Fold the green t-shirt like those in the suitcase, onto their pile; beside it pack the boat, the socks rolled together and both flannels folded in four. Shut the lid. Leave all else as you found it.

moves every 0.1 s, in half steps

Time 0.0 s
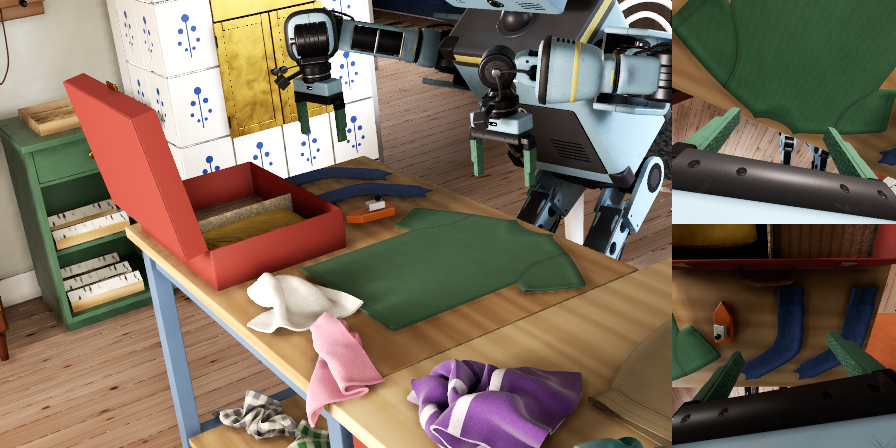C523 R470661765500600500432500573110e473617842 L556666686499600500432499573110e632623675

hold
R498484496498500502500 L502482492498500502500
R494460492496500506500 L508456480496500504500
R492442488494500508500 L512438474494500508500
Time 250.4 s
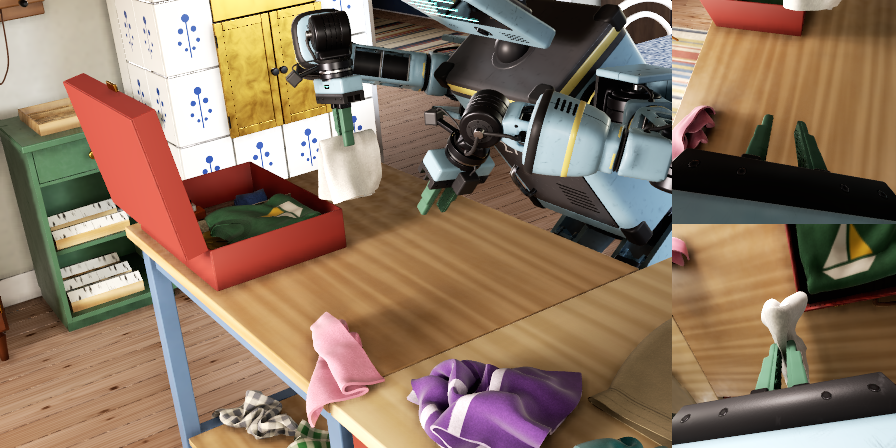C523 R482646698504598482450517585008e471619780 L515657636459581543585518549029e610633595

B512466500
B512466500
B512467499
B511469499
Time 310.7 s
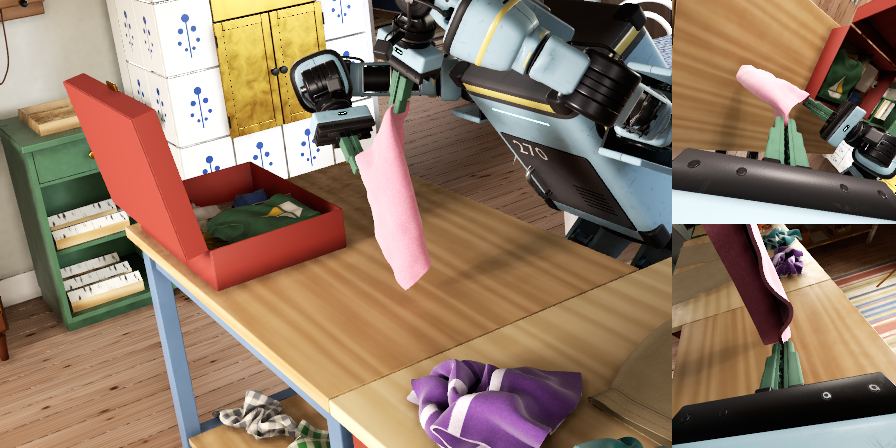C523 R490649668525560424407494464002e477633785 L507615646475592528444462574002e582604605

R502484512510498508500 L510504496488534510500
R502484512510498506500 L510506496488534510500e508502494
R502484512510498506500 L508506496488534510500
R502484512510498506500 L508504496488534510500
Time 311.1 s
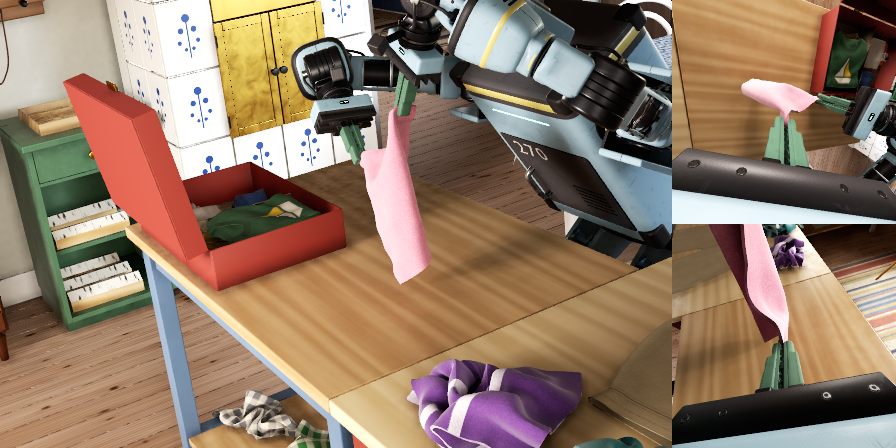C523 R490645671523567429408492462002e478629785 L508616645474593526468466588002e583605604

R502482512508498506500 L510506496488536508500
R502484512508498506500 L510506494488536508500
R502484510510498506500 L510508494488534508500
R504486510510498506500 L508508496488534508500
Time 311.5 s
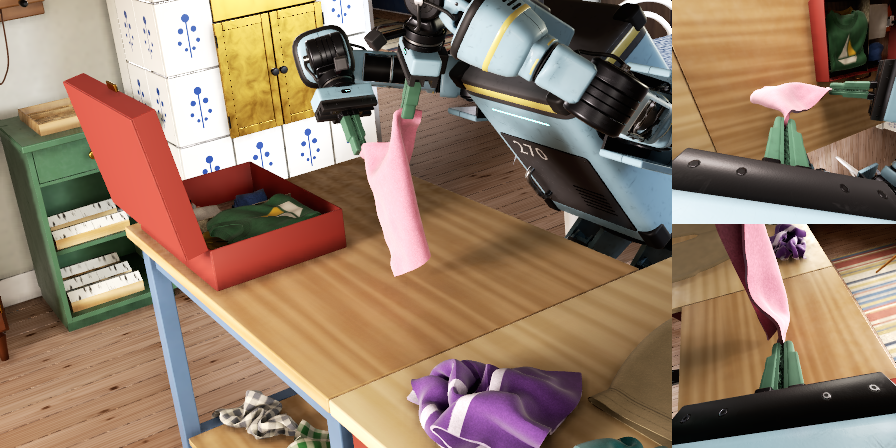C523 R490642674521572434409490460002e478624784 L511617644475594525495473596002e584608602

R504486510510498508500 L508506496488536510500
R504486512510498508500 L508508496488536508500
R504484510510498506500 L510508496488534508500e508502494
R502486510510498506500 L510508496488534508500
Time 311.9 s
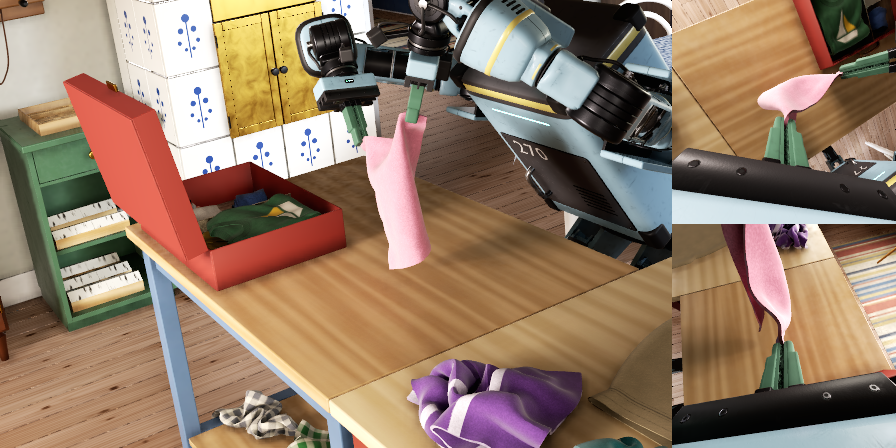C523 R491638676518578440410489458002e479620782 L512619643475594523522483596002e585609601

R502486510508498506500 L510508496488534508500
R504486508508498506500 L508510496488536508500
R504486508508498506500 L508508496488536508500
R504486508508498506500 L508510496488534506500
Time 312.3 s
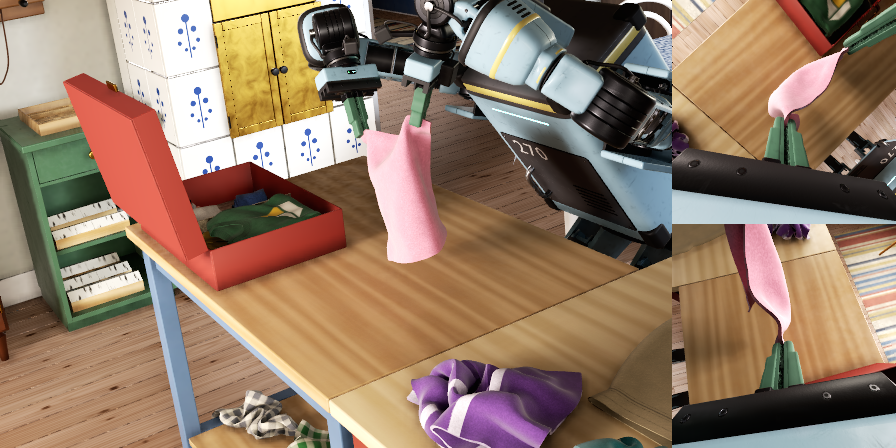C523 R492636678516582445411488456002e480616781 L514620642474594521544492589002e586611599

R502486508508498506500e508474492 L508508496488534506500
R502486508508498506500 L508508496488536508500
R504486508508498506500 L508508496488536508500
R504488506508498504500 L506510496488536506500
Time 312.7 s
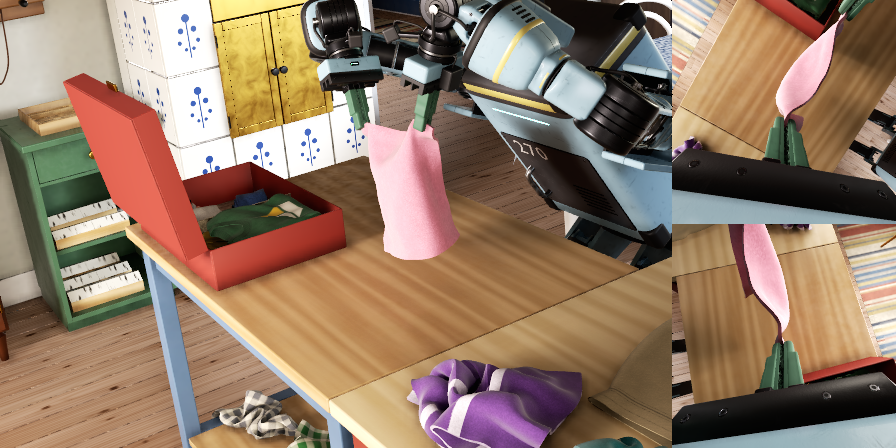C523 R493632680513586451412487454002e482611779 L516623641474595519568504573002e586613598

R504488504508498504500 L506508496488536506500e506504496
R502488504506498504500 L506508496490534506500
R504488506506498504500 L506508498490532506500
R504488504506500504500 L506508498492520504500
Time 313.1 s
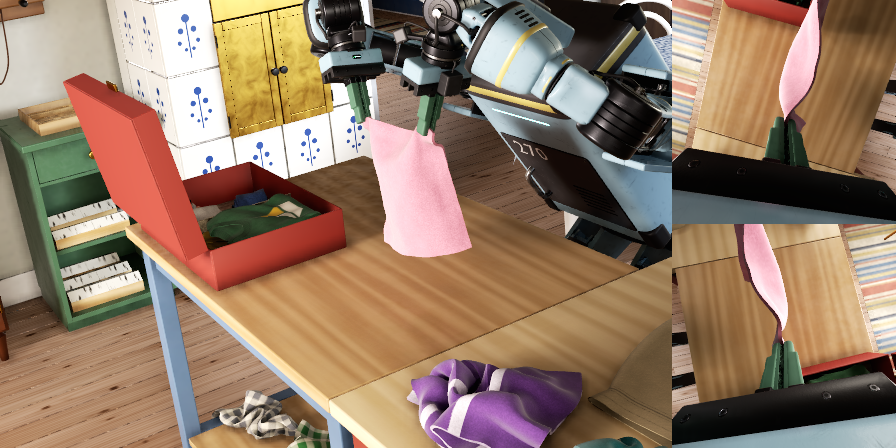C523 R493630680511589455413487453002e483609777 L517624640475595518583512555002e587615597

R504490504506500504500 L506508498
R504490504506498504500 L506506496500502500500
R504492502504498504500 L504506496
R502492500504498504500 L504506498
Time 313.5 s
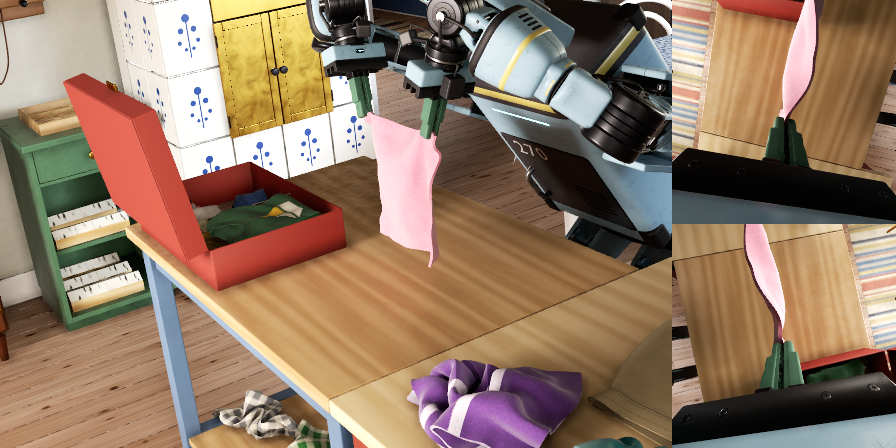C523 R494628681508591459414486451002e484606775 L518626639474595517586514549002e588616596

R502492502 L504506500
R502494502502500502500
hold
hold
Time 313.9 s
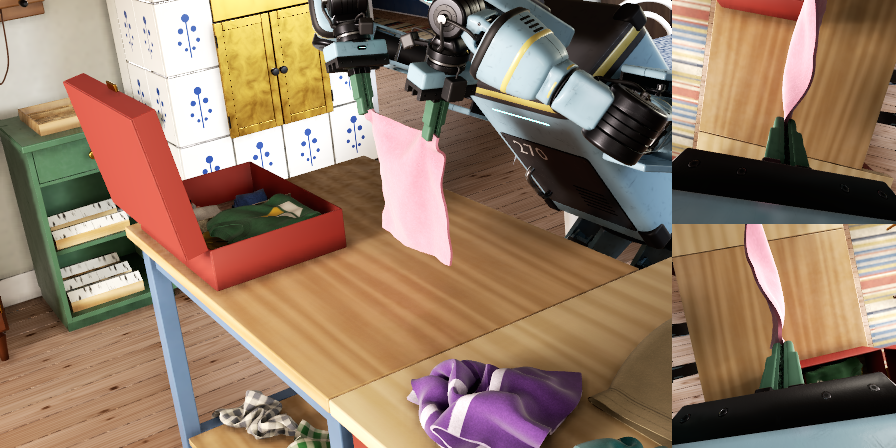C523 R495627682507592461414486451002e484605775 L519627639474595517586514549002e589617596

hold
hold
hold
hold
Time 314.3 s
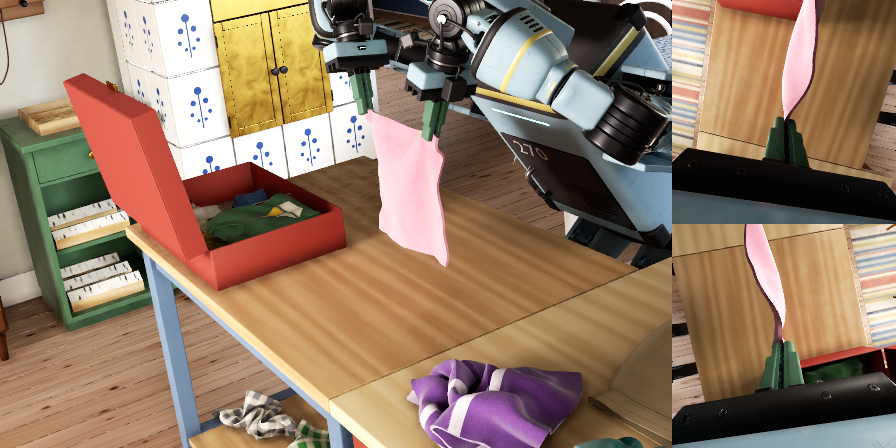C523 R495627682507592461414486451002e484605775 L519627639475595517586514549002e589617596

hold
hold
hold
hold
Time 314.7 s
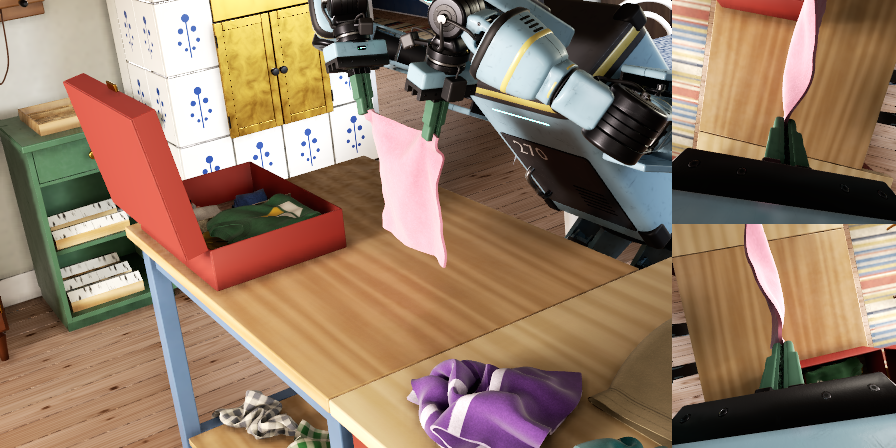C523 R495627682507592461414486451002e484605775 L519627639475595517586514549002e589617596

hold
hold
hold
hold
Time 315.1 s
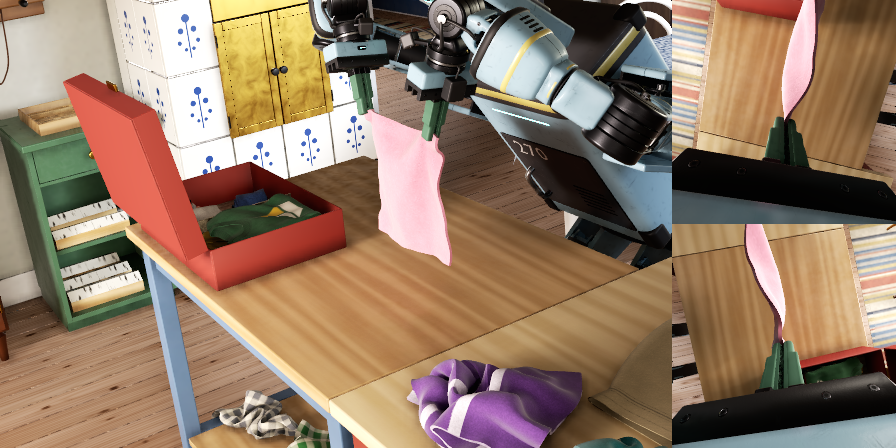C523 R495627682507592461414486451002e484605775 L519627639475595517586514549002e589617596

hold
hold
hold
hold
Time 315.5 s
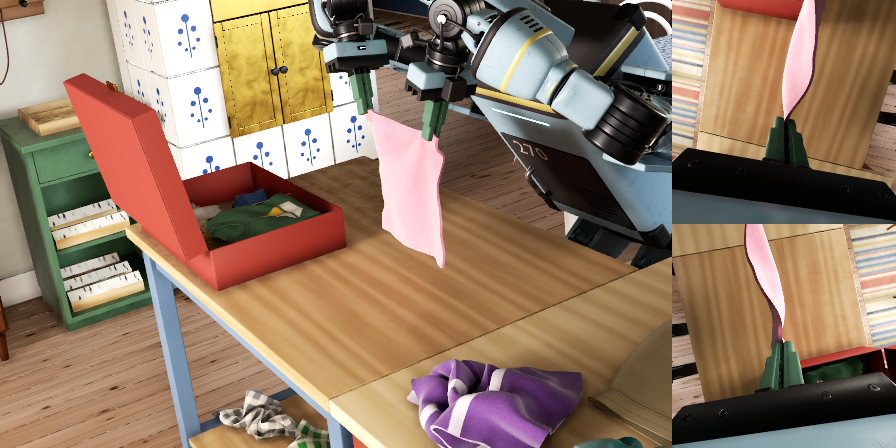C523 R495627682507592461414486451002e484605775 L519627639475595517586514549002e589617596

hold
hold
hold
hold
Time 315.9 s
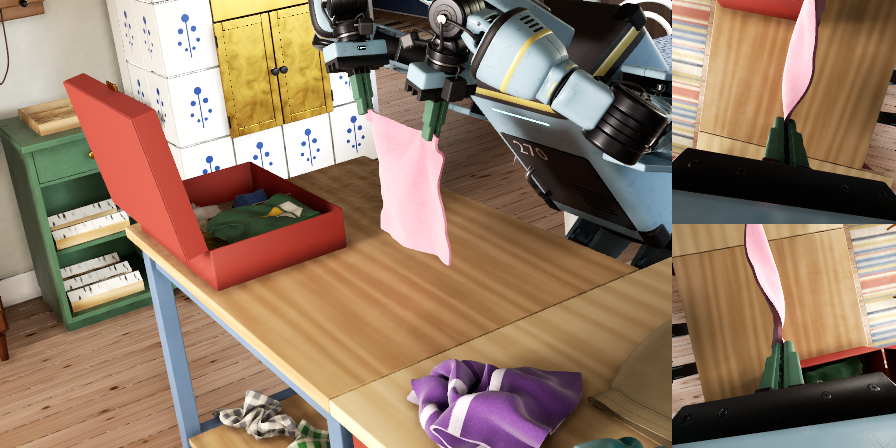C523 R495627682507592461414486451002e484605775 L519627639475595517586514549002e589617596

hold
hold
hold
hold
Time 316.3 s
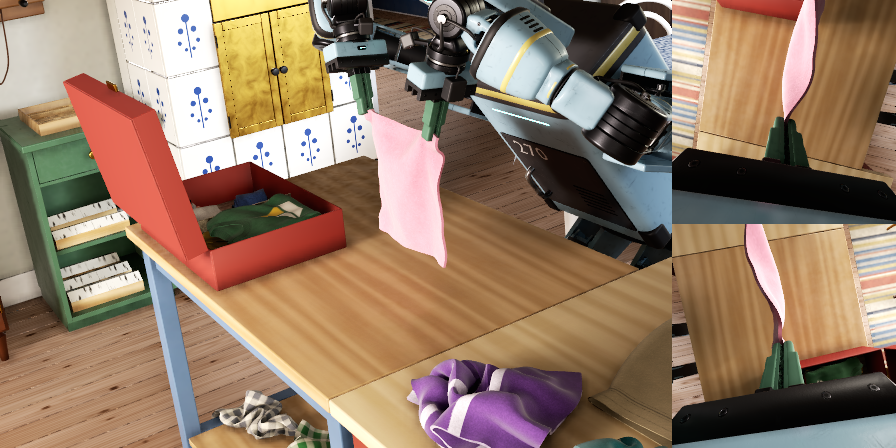C523 R495627682507592461414486451002e484605775 L519627639475595517586514549002e589617596

hold
hold
hold
hold
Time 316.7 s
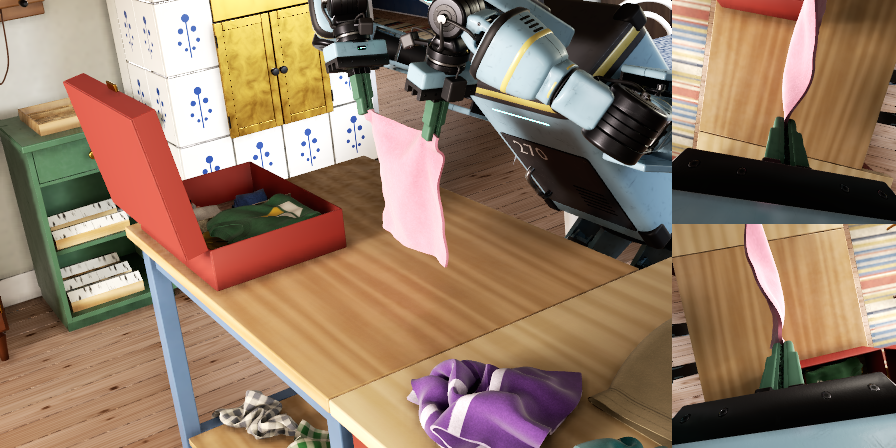C523 R495627682507592461414486451002e484605775 L519627639475595517586514549002e589617596

hold
hold
hold
hold
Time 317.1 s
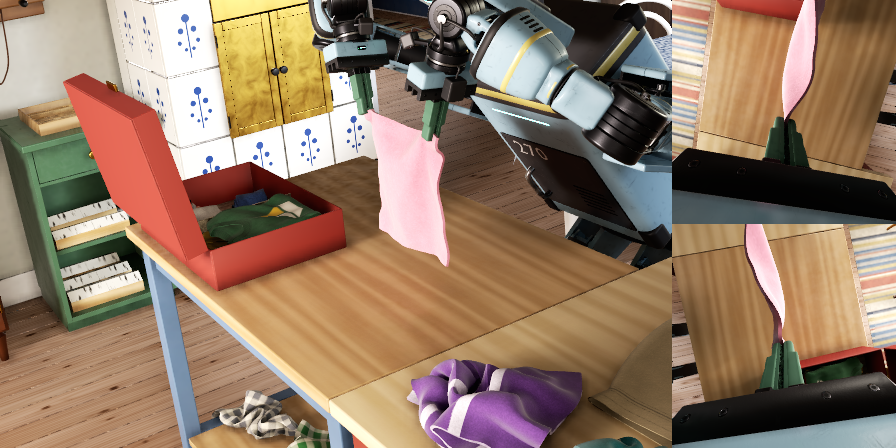C523 R495627682507592461414486451002e484605775 L519627639475595517586514549002e589617596

hold
hold
hold
hold
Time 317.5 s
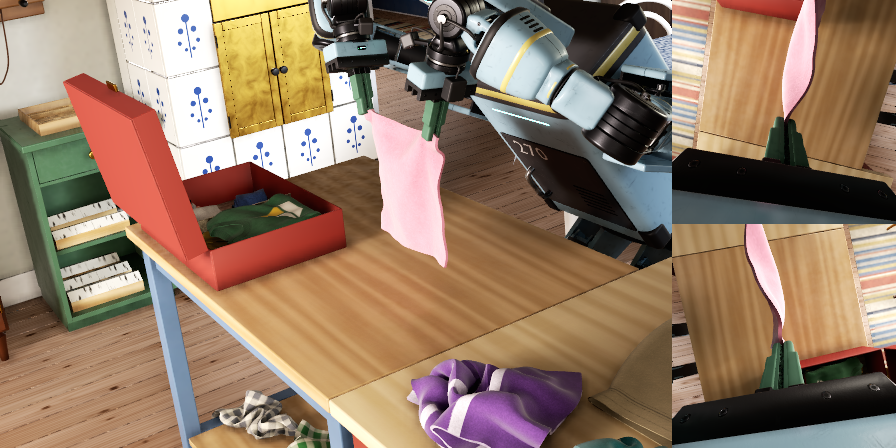C523 R495627682507592461414486451002e484605775 L519627639475595517586514549002e589617596

hold
hold
R500514500 L502518496
R498526500 L502534494
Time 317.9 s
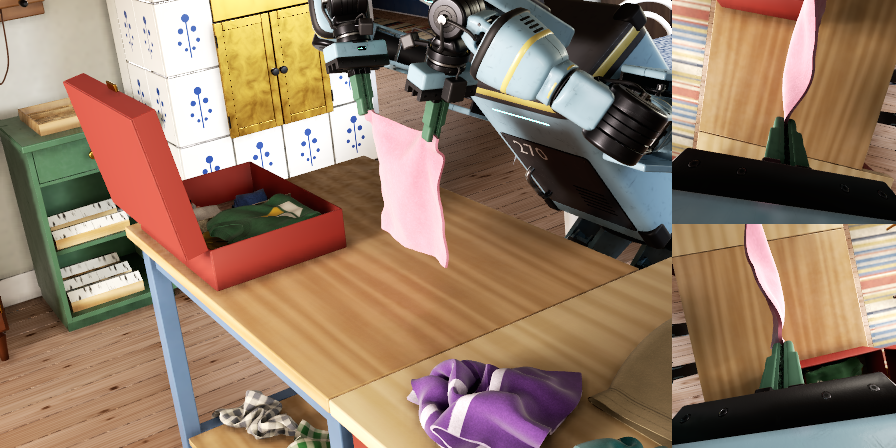C523 R495628682507592461414486451002e484605775 L519628639474595517586514549002e589617596

R498530498502500498500 L500540494502500498500
R496526498 L500536496
R496526498 L500532494
R496524498500500498500e496508504 L498528494500500498500
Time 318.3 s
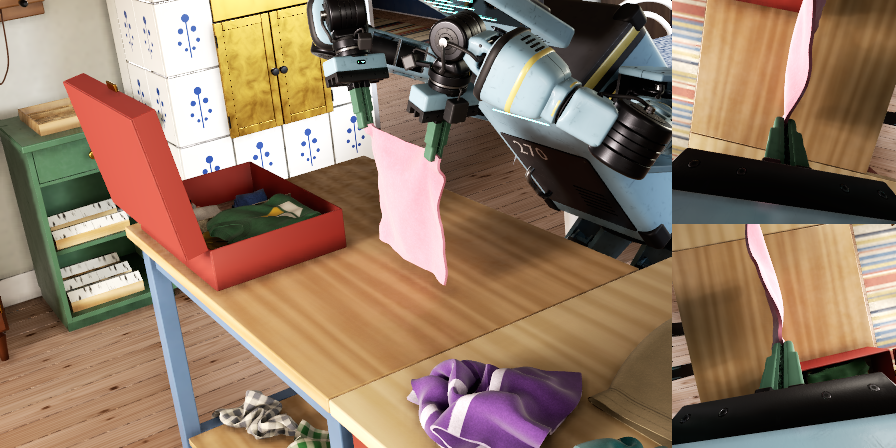C523 R494634681508592462414487451002e483609775 L519636638475595518586513549002e591622594

R494522496e498504502 L496524494
R492520496 L494522492
R486518492502500498500 L488518490502500498500
R482516488 L482516486
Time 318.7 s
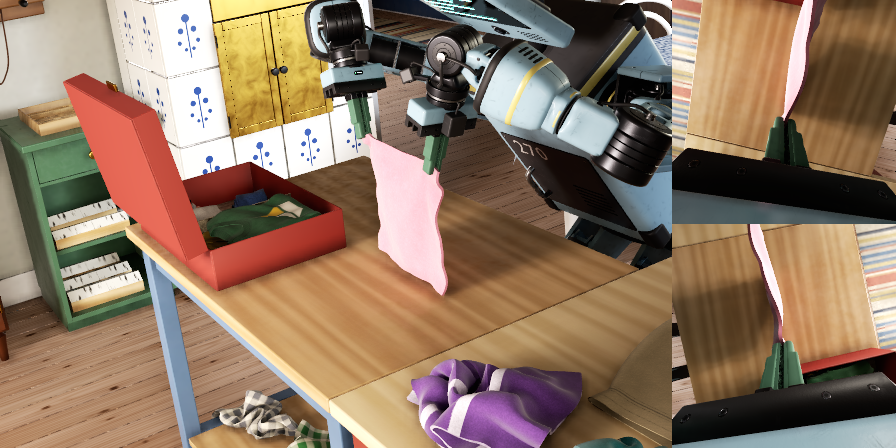C523 R492638680509592462414488451002e482610775 L517641636477595519586511550002e591625593

R478516486502498498500 L478516484502500496500e490502504
R476516484502500498500 L476516484e492498504
R476516484500500498500 L476516486e488506504
R476516486500500498500 L476516486500500498500e488510504
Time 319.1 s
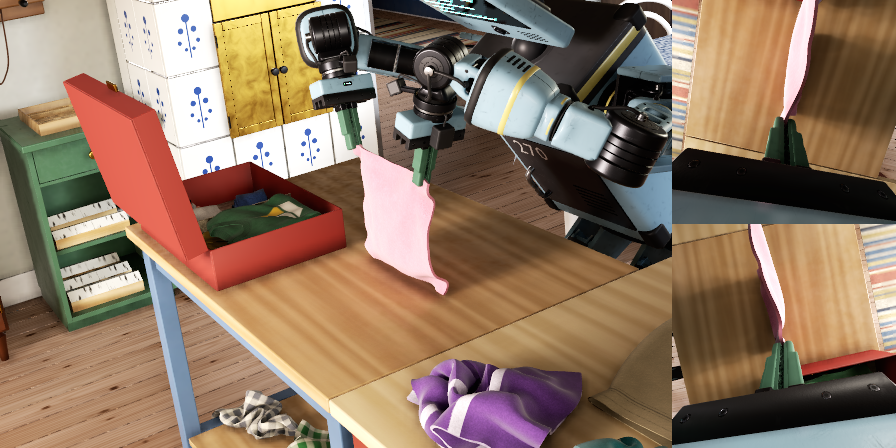C523 R488641677511592464414491451002e481612771 L513644633478596519586509550002e588626594

R476514486 L476514486
R476516486502500498500 L476516486
R476518486 L478516486502500500500
R476516486 L476514486502500498500
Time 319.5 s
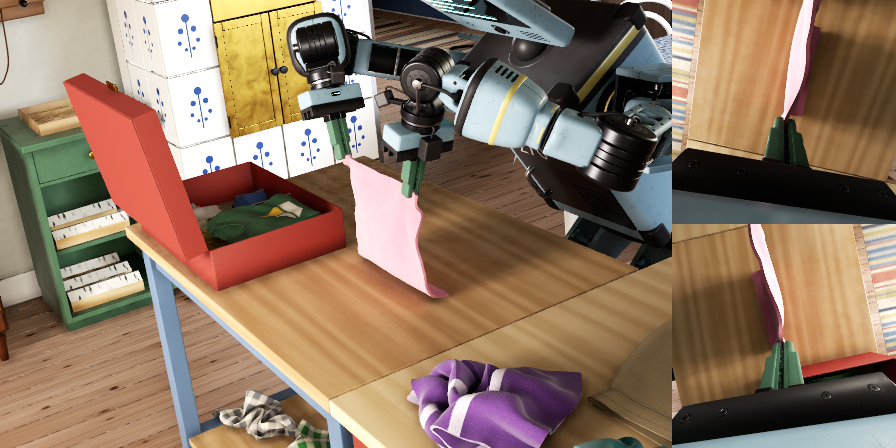C523 R482645674513593464413492450002e481615768 L508647630480596520586508550002e585627595

R476516486 L476516486
R476518488 L476518486
R476522486 L478520486
R476524486500500500500 L478522486
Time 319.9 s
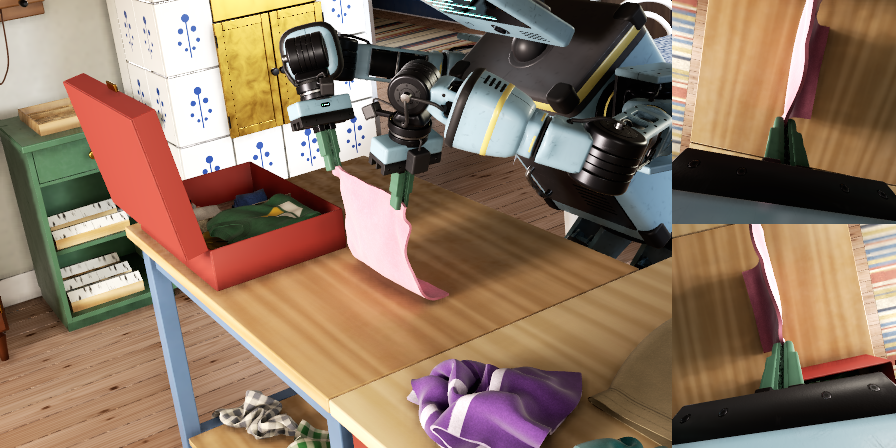C523 R477649671513593464414493450002e481617765 L503651627480596520586507550002e582629597

R476524486 L478524486
R478524486 L476524486
R478526486 L478524488
R478528488 L478526488
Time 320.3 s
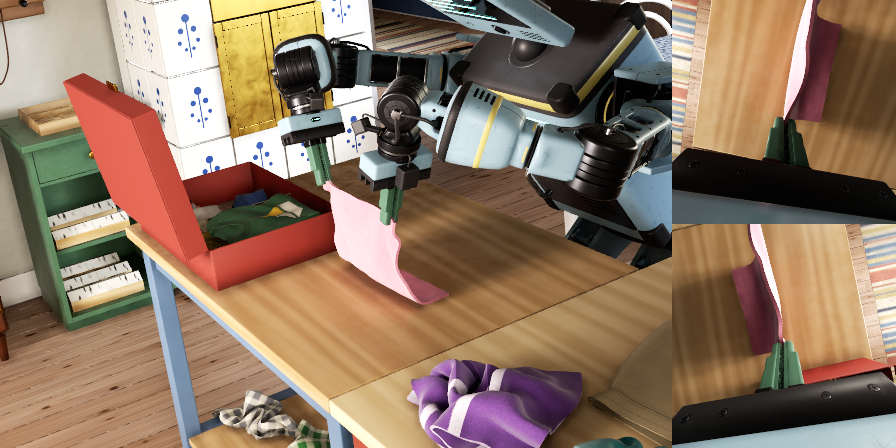C523 R472654668513593464413493450002e481621761 L498656624480596520586507550002e579631598

R476528488e500512486 L478528486
R476530486e502510484 L476528486
R476530484e502512482 L474528486e486504508
R474532486e502516482 L474530484e484506510
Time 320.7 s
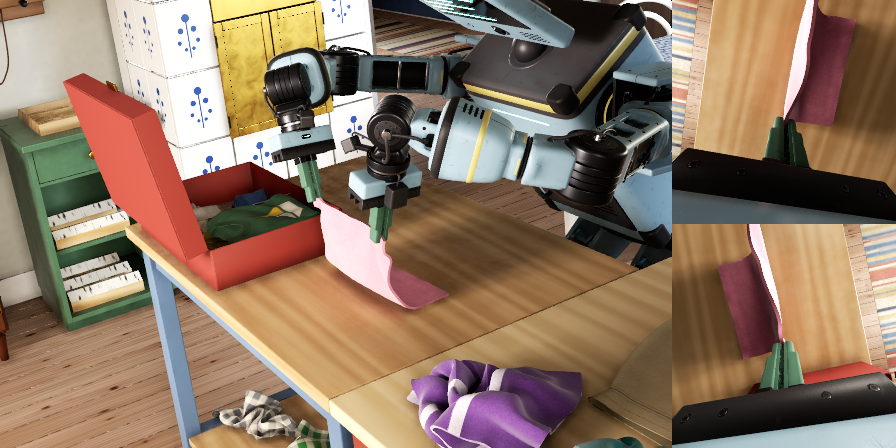C523 R466662665513593464413493450002e481624758 L492663621481596520586507550002e576633600

R476526486498500502500 L476524486500500502500
R480528488 L480528490498502502500
R486524492498500502500 L486522490498500504500
R492518496498500504500 L494516496498500504500
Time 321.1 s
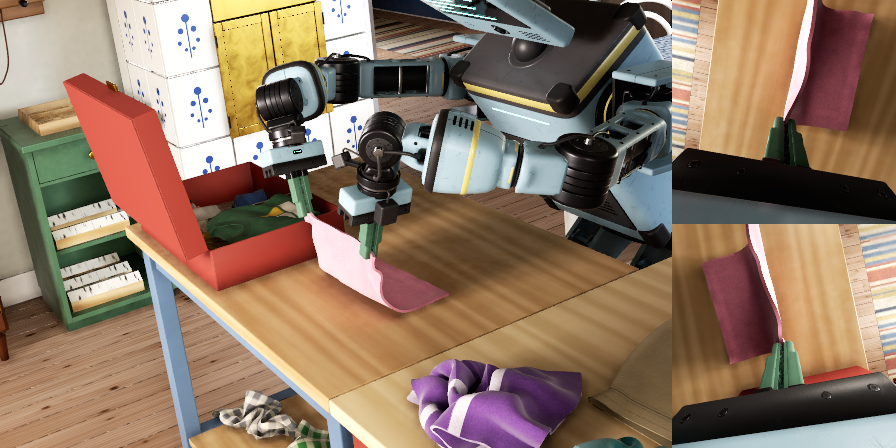C523 R462667662512592463414491451002e481627755 L487668618479596520586509550002e574635601

R500514500496500510500 L502514500496500508500
R506512504492500514500 L508512504492500514500
R512510508488500520500 L514508508488500520500
R518510512486500524500 L518506510486500524500
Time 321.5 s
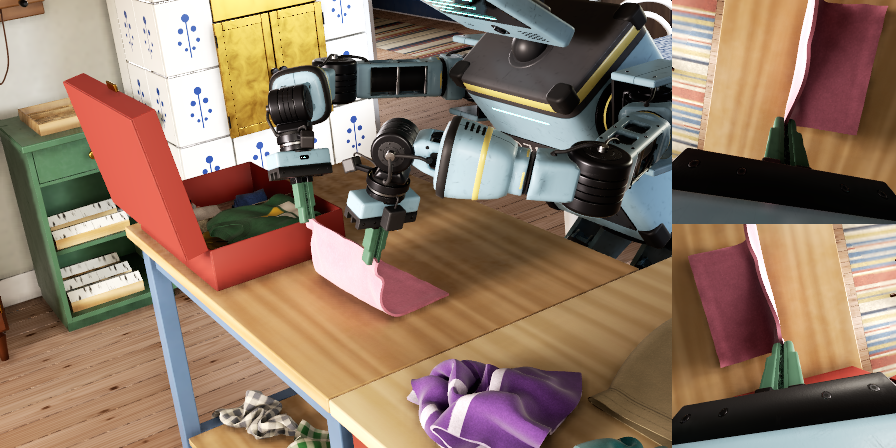C523 R463670663502591458415480451002e479628761 L489671619470594514585520549002e579638597

R524506516484500528500e490488558 L524506514484500528500
R526504516484500528500 L526502516484502530500e558508472
R520500510488498518500 L520500512490502518500
L508498504496500506500
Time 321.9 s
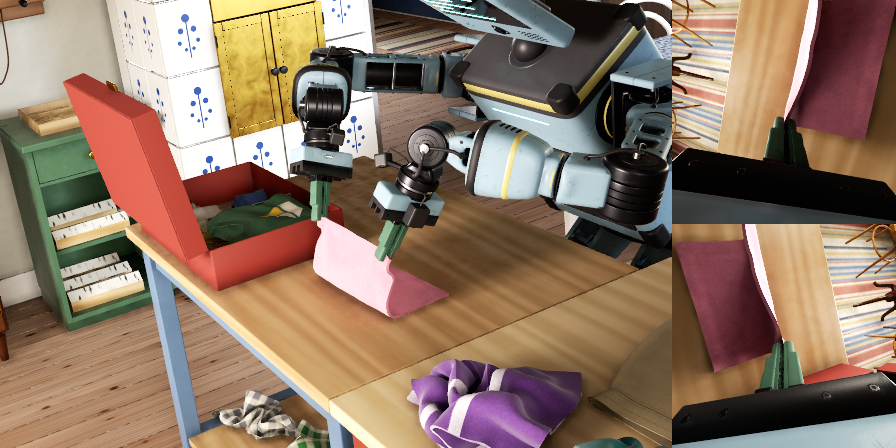C523 R468671666487585449420461454002e478625771 L493671622453588505580540545002e590640592

R498504500500500500500
R498502500
hold
hold
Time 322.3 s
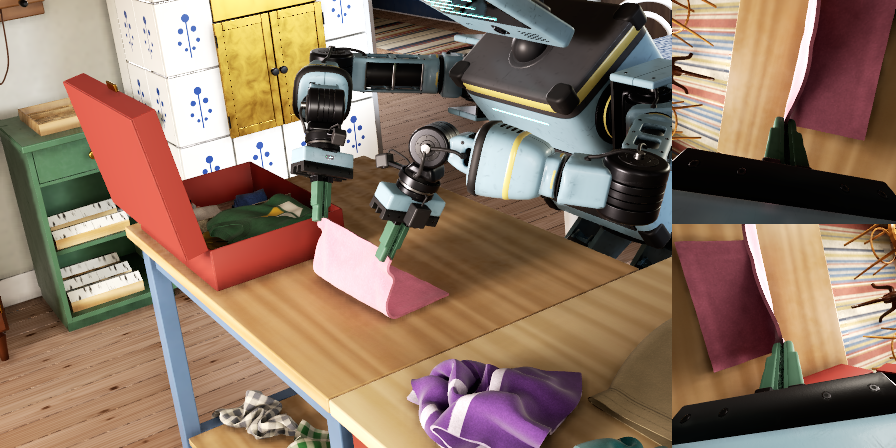C523 R468671666486585449421459455002e478626772 L494672622453588505579540545002e590640592

hold
hold
hold
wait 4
R506504504498500506500 L506502504496500506500
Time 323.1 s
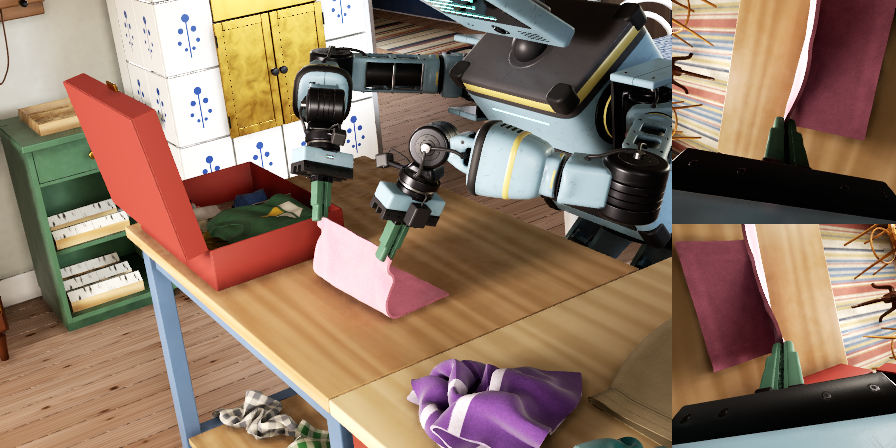C523 R468671666486585449421459455002e478626772 L494671622453588505579540545002e590640592

R512506510494500512500 L514506510494500512500
R516508514492500514500 L520508514492500514500
R518510514490500516500 L522508516492500514500
R520514516490500516500 L522510518490500516500
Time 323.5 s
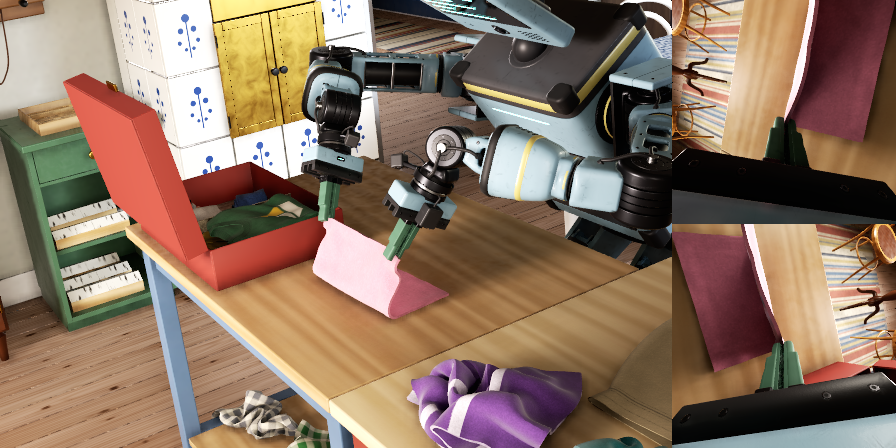C523 R471673669478580444425449457002e478626776 L497673624444583500575550543002e596642590

R522516516490500516500 L524514518490500518500
R522518518490500516500 L526516520490500518500
R524522518492500516500 L528518520492500516500
R524524518492500514500 L526520520492500514500
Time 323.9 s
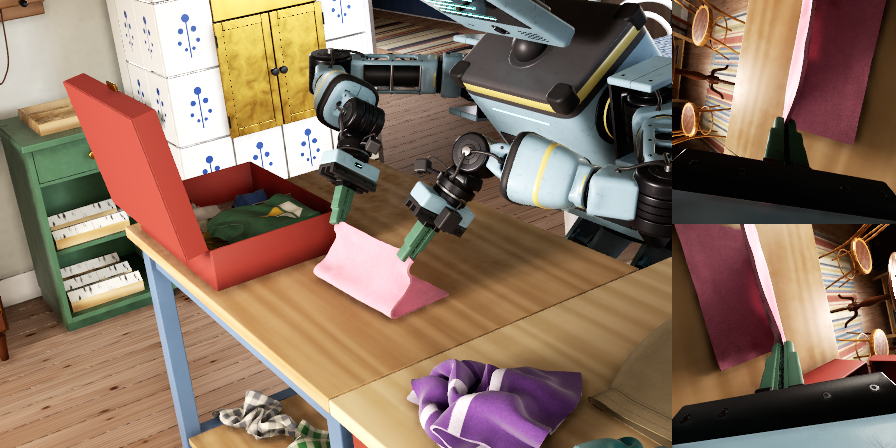C523 R476677672469573439432438461002e477629781 L503676629434575494568562539002e602645588

R522524518492500512500 L526524518492500512500
R522528520494500510500 L526526518494500510500
R522528518496500508500 L524526520496500508500
R520530518496500508500 L522528518496500506500e510512500
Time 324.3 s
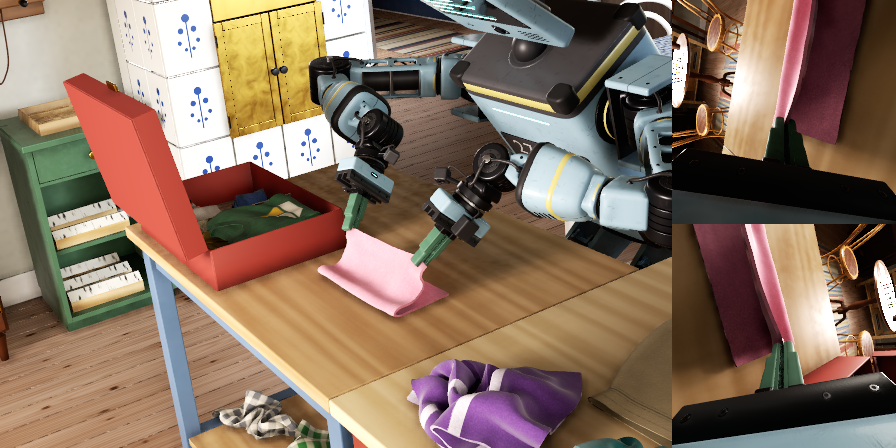C523 R481682676464567436437431464002e477634784 L509682633429569491563569536002e607650588

R518532518496500508500 L520530516496500506500
R516532516 L518530514496500506500
R514532514498500504500 L518530514498500504500
R512530514 L516528512
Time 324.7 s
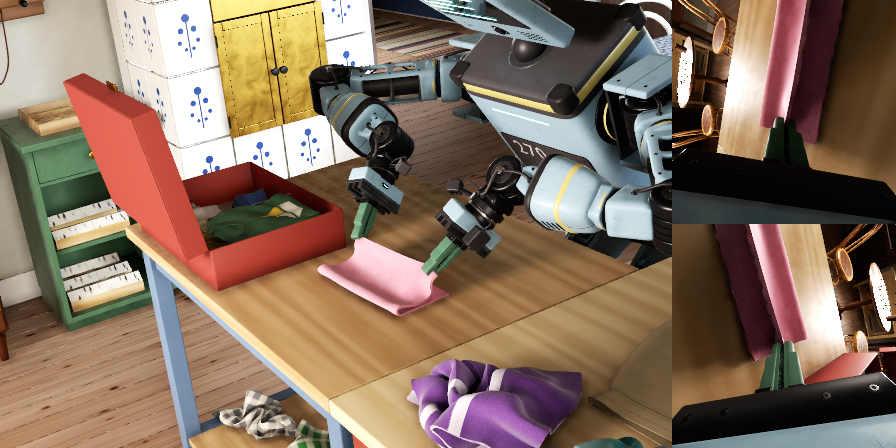C523 R485689680461564434440428466002e477640786 L513688636426566489560572535002e609653588

R512528512498500502500e502516502 L514528510498500502500
R510526510 L510524508
R508522508500500502500 L508520506
R504512506 L506512504
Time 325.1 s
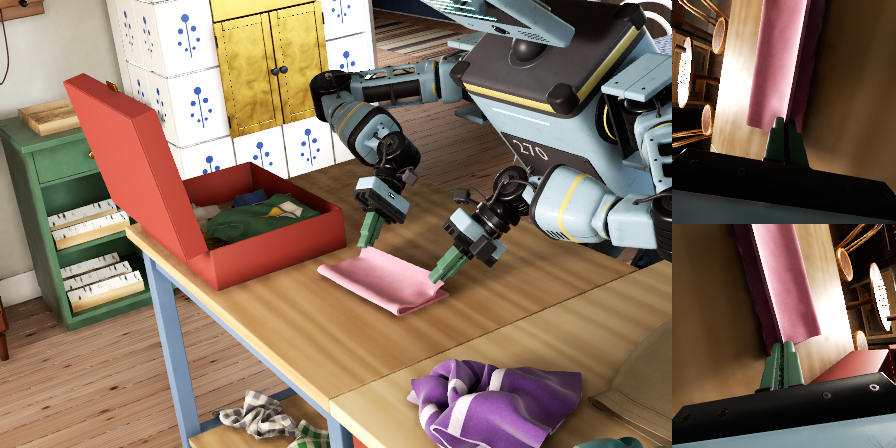C523 R487694682460563434441427466002e477644787 L515693638425566489559573534002e610656588

hold
L500500500
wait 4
R498500500
hold
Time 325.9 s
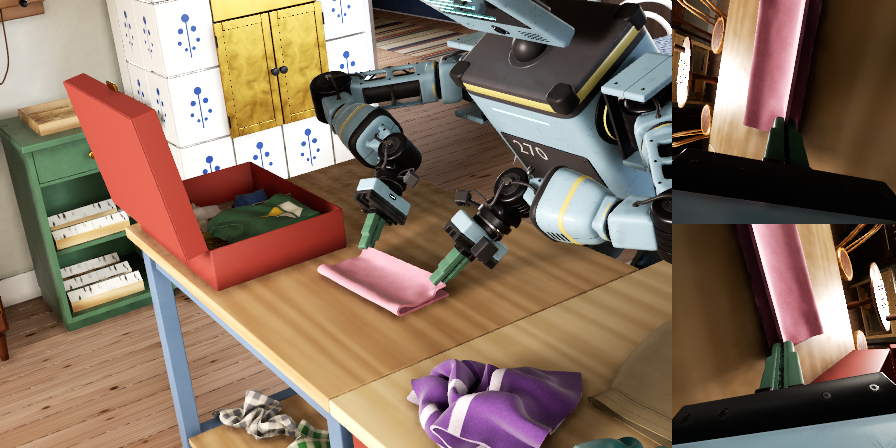C523 R487695682460563434441427466002e477644787 L515694638426566489559573534002e610657588

hold
hold
R498496498500500500510 L498498498500500500510
R494494498500500500518 L494494496500500500517
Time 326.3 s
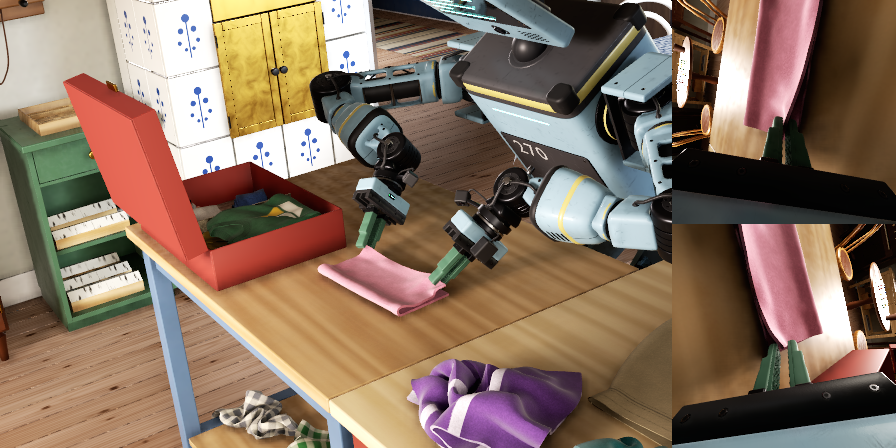C523 R487694682460563434441427466018e477644787 L515694638426566489559573534012e610657588

R494492496 L494492496
R496494496 L494494496
R498496498 L496496498
R500498500 L500498500
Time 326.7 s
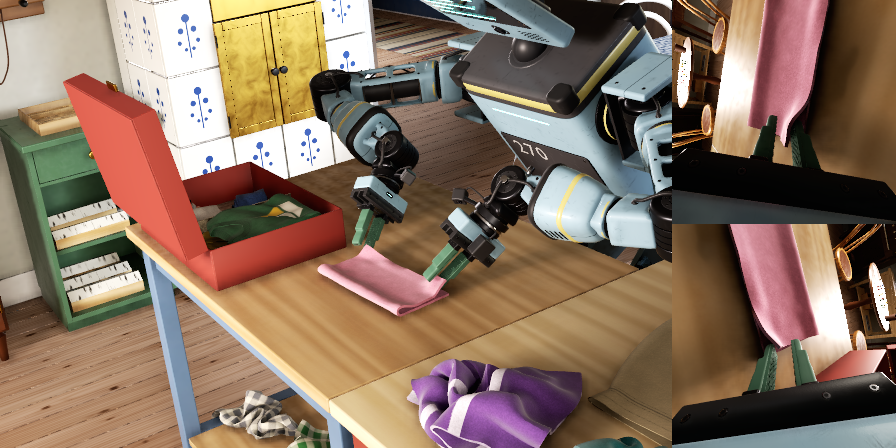C523 R486693682460563434441427466020e477643787 L514693637426566489559573534019e609656588

R504498504 L506498502
R510496506 L512496504
R512496508 L514496504
R510496508 L512496506
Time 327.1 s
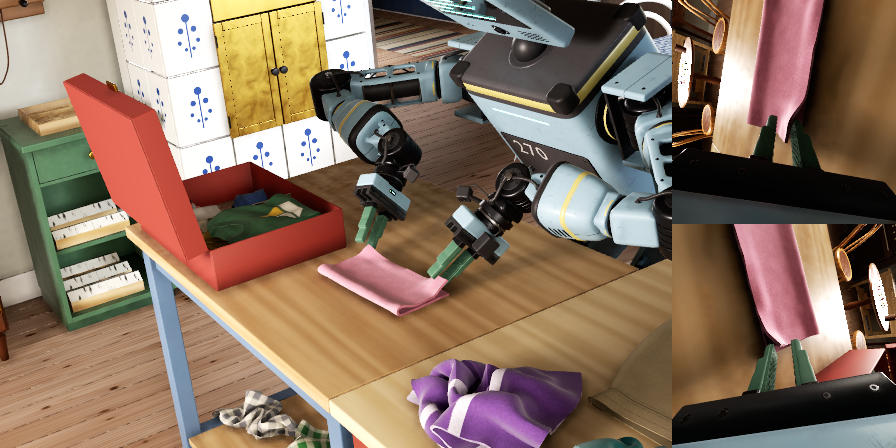C523 R488693683460563434441427466020e477643788 L516692638426566489559573534019e611656588

R510496508 L512496506
R510496508 L512496506
R506496506 L508496502
R502498502 L502498500
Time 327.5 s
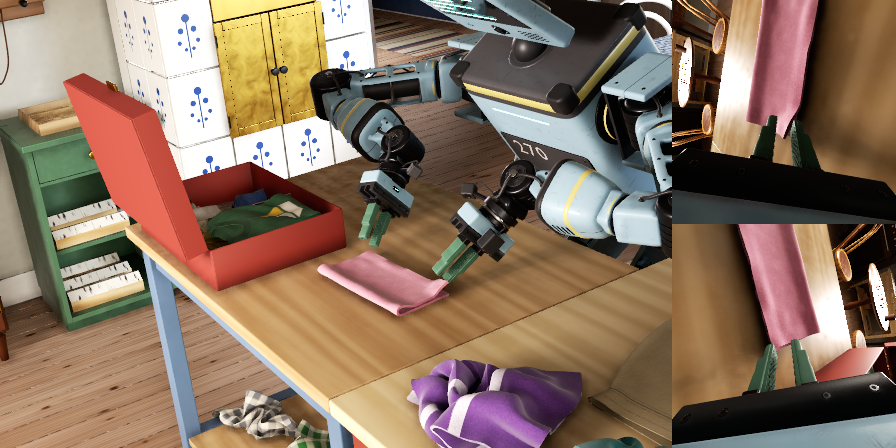C523 R490692684460563434441427466020e477643789 L518691639426566489559573534019e612655588

hold
hold
R504488498502508490503 L506486492504502496500
R510474494502516482507 L510474484508502492503
R514466492504520480500 L514468480508500490500
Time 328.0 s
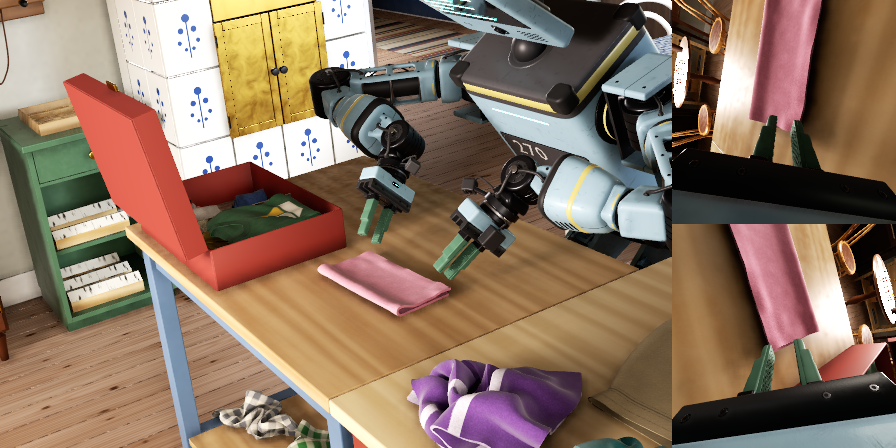C523 R490689684460566436434431469027e477641787 L519688637427568491562570536023e614653587

R512468494504520478504 L514468482508502488500
R510468494504520478500e498470476 L512466482508502488500
R510470494504520478504e500470476 L512468482508502488500e518468496
R510470490504518478500e500474474 L512470482510502488500e518470498
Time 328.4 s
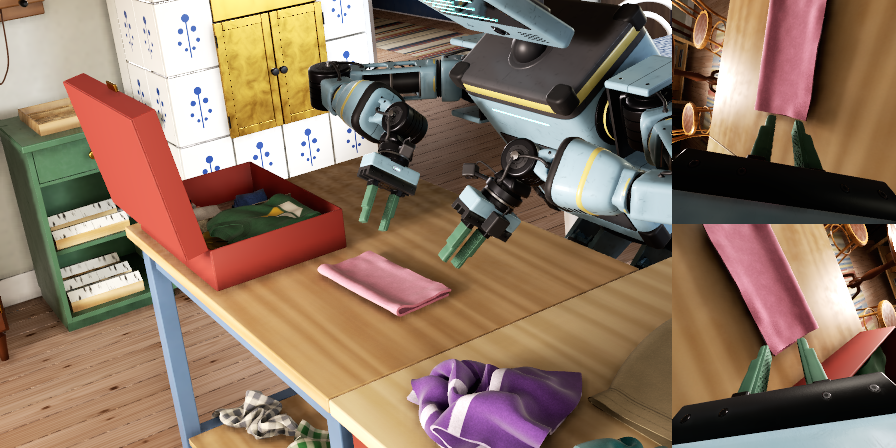C523 R493682683463574445420444478035e477635781 L522681633434575496568562539022e618646586

R508474488504520478500 L510474484510502490503e518476498
R504482484504526482500 L506482484508500490500
R498486478502530484504 L502486484506500492500
R496492474504532484500 L500490486504500492500
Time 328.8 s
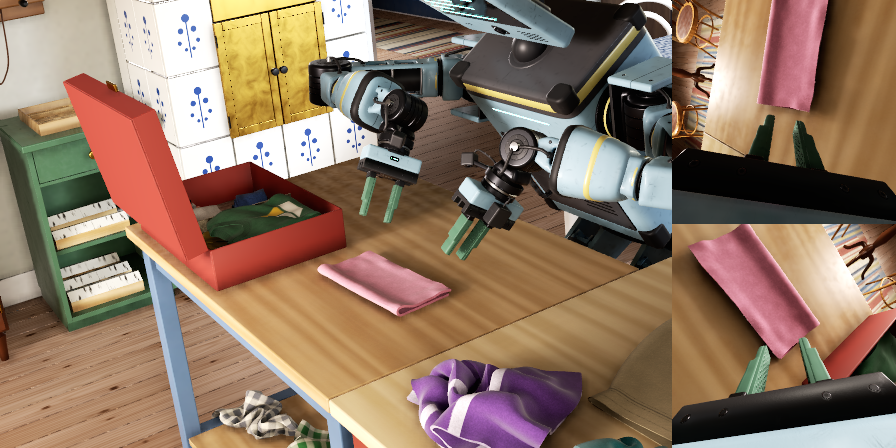C523 R494678679465581453410457493039e477632773 L524676630439579501572555542025e621642585

R494494472504532484500 L498492486504500492500
R494494472504532484500 L498494486506500492500
R494494472504532484504 L498494486506500492500
R496496472504532484500 L498492488506500492500
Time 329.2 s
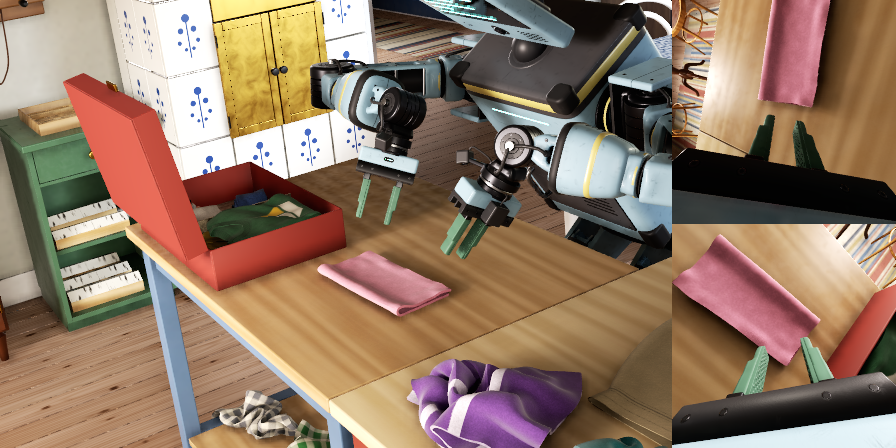C523 R492677673465587465406468514043e479631762 L523675626444583504575549544025e620641585

R496496472502532484500 L498492488506502494500
R494496472502532484500e514492454 L498494488506502494500
R496496470504534484504 L498494488504500492503
R496494470504532484500 L498492488504500492500
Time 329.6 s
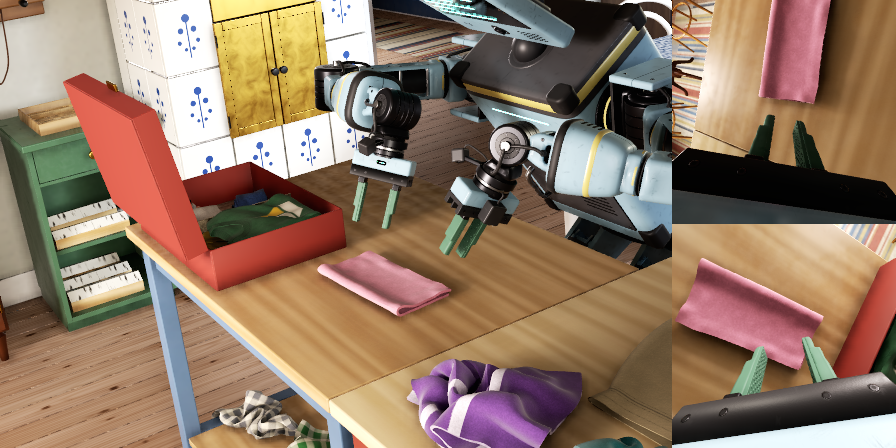C523 R491676667469592475409479537047e481630752 L523673624449585508578543545027e619640585

R496494472504532482500 L498492486506500492500
R496496472504532484500 L498494486506500492500
R498496470504532484504 L500494488506500492500
R498494470504532484500 L500492488506500494500
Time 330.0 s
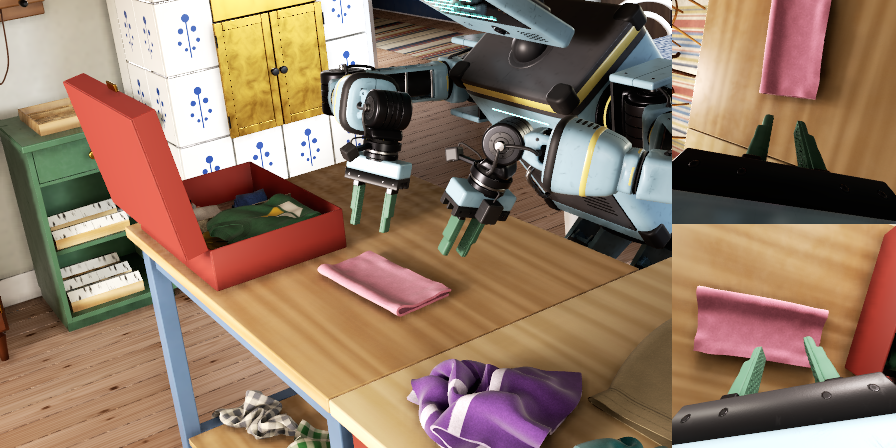C523 R491675660476596485419489557051e485631743 L523672621454588512581536547028e618640585

R496494472504532484500 L498492486504500494500
R498494470502532484500 L498494486504500492500
R498496470502532484504 L498494488506502492500
R498496470504532484500 L498492488506502492500
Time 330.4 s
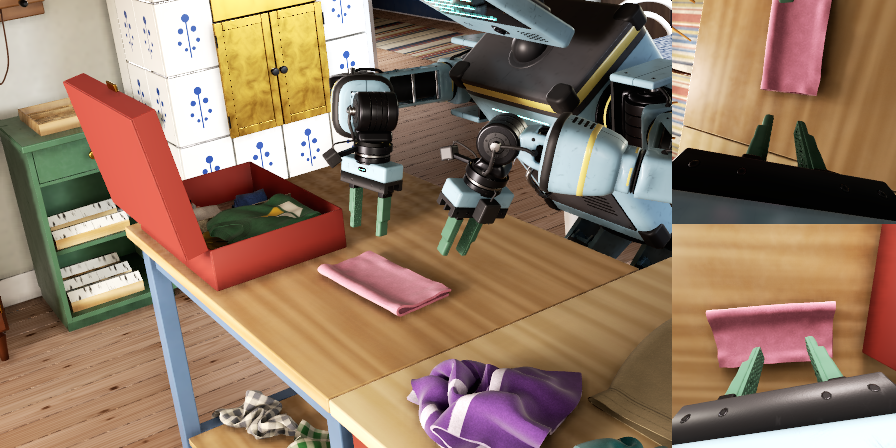C523 R490674655485598492432496573055e490631734 L522670619458590515582531548028e616639586

R498494472504530486500 L498492488504500494500
R498496482502518492500 L500496492502500496500
R498498494500506498500
R500500500
